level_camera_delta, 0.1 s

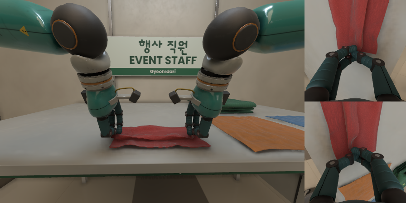R 122 132 282, 0 90 44, 0 -44 90, 0, tips 0 1 141, 12 -1 143, -12 2 144. L -109 129 279, 1 90 44, 0 44 -90, 0, tips 0 -1 141, 12 -4 146, -12 3 142. Base. Head 0 9. Camera 959, 0 15 99, 100 0 0

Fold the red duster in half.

R500499501499500500500t500515490i500488493m500485492 L500499502499500500500t500485491i500517491m500509495 B500500500 E499500
